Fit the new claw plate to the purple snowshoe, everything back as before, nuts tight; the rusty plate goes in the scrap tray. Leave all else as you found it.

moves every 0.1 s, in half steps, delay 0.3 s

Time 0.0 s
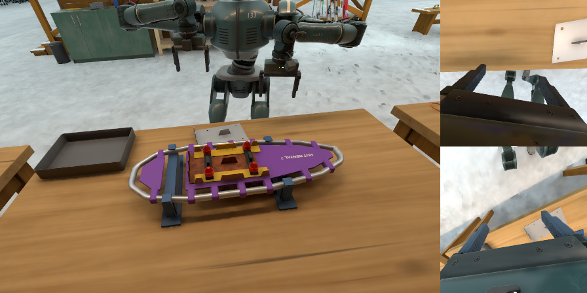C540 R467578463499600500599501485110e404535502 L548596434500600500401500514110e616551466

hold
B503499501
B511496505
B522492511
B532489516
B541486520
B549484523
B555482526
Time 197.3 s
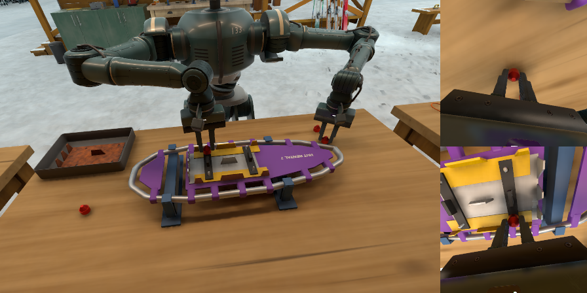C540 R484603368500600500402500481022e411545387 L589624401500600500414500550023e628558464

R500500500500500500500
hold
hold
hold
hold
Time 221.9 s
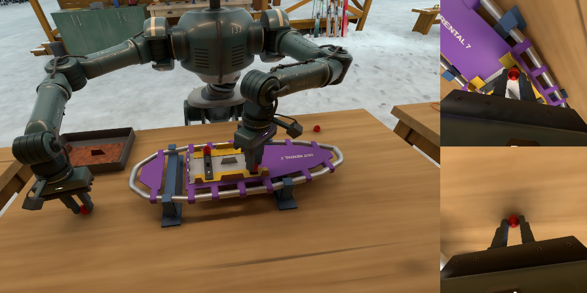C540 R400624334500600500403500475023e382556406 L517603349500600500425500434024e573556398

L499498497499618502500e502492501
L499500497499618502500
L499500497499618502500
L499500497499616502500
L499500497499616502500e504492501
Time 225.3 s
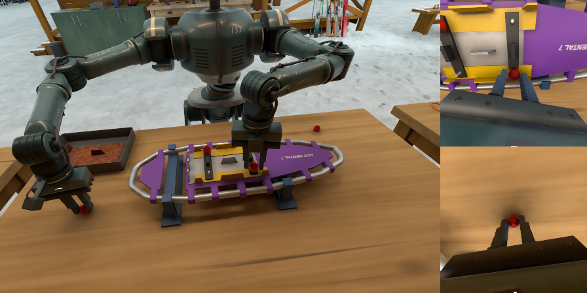C540 R400624334500600500403500475023e381556406 L517603349500600499600500497028e574553398

L500500500500388500500
L497500501500388500500
L500500500500388500500
L500500500500390500500e500500500
L500500500500390500500
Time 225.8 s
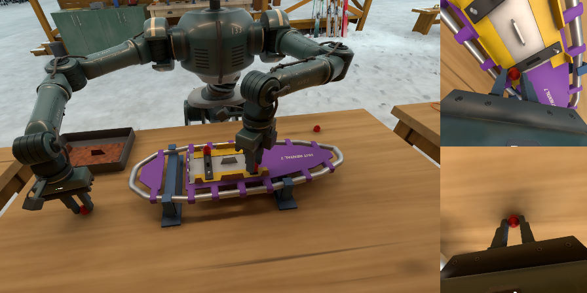C540 R400624334500600500403500475023e382556406 L517603349500600500551500586028e573554398

L500500500501388498500
L500500500501388498500e498498499
L500500500500388500500
L500498500500388500500
L502500501500388500500
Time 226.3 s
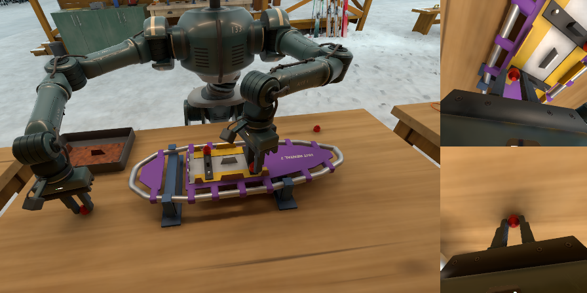C540 R400624334500600500403500475023e382556406 L517603349500600500449500586028e573555398

L500500500500388500500e500502500
L500500500500388500500
L502500501500388500500
L500500500500390500500e502498501
L500500500501404498472
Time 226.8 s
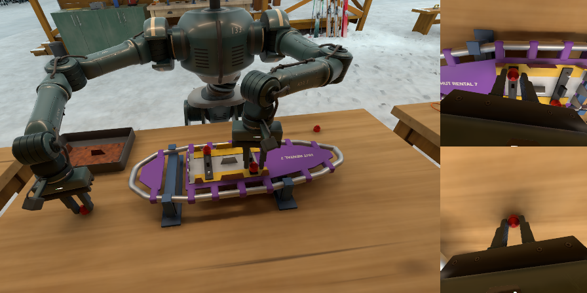C540 R400624334500600500403500475023e382556406 L517603349500600500400500496028e573555398

L500500500500480500500
L498500499499562502500
L498500499500600500500
L498500499500606500500
L497500501500606500500e500496500
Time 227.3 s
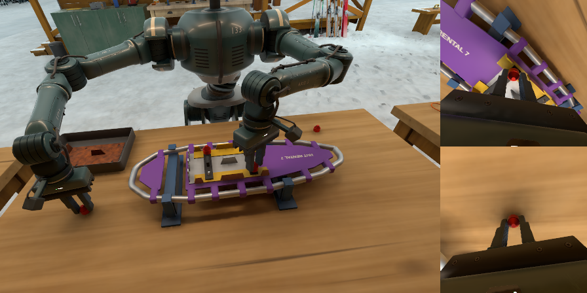C540 R400624334500600500403500475023e382556406 L517603349500600500418500442024e573555398

L499500502500606500500
L500500500502606501500
L500500500502606501500e500492500
L500500500499606502500
L500500500499606502500
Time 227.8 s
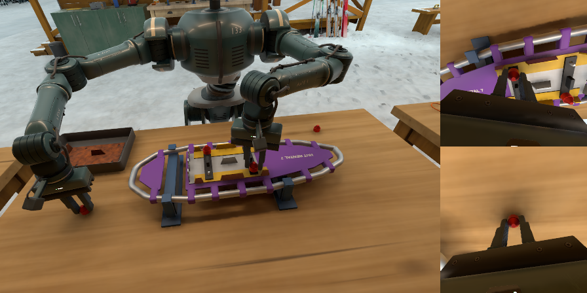C540 R400624334500600500403500475023e382556406 L517603349500600500404500529024e573555398

L500500500502606501500
L500500500502602501500
L503500499500580500500e502496501
L503500499500558500500
L501500498500548500500
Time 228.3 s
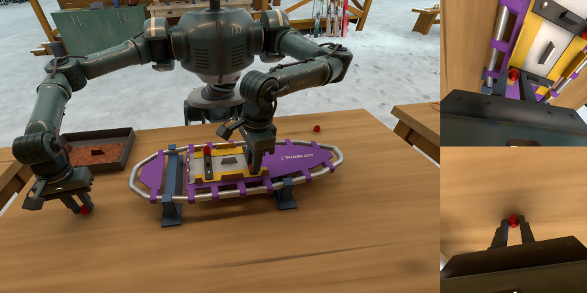C540 R400624334500600500403500475023e382557406 L517603349500600500483500599024e573555398

L501500498500546500500
L501500498500544500500
L501500498500544500500
L501500496500544500500e500494500
L501500496500546500500
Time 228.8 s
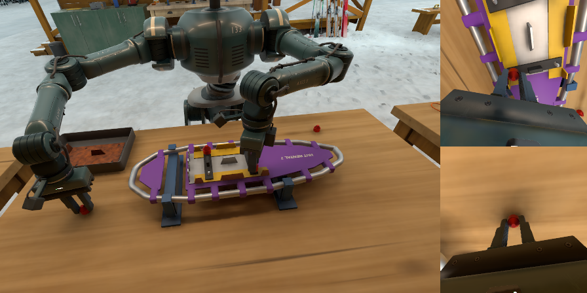C540 R400624334500600500403500475023e382556406 L517603349500600500537500593024e573554398

L501500496500546500500
L501500496500544500500
L501500496500544500500
L501500496500544500500
L501500496500544500500
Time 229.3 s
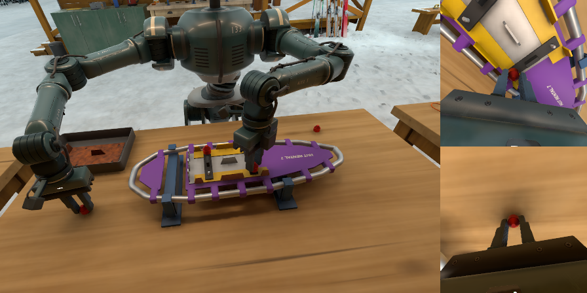C540 R400624334500600500403500475023e382556406 L517603349500600500573500569024e574554399

L501500496498544499500
L499500496498546499500e501490498
L499500496500546500500
L499500496500544500500
L499500496498544499500
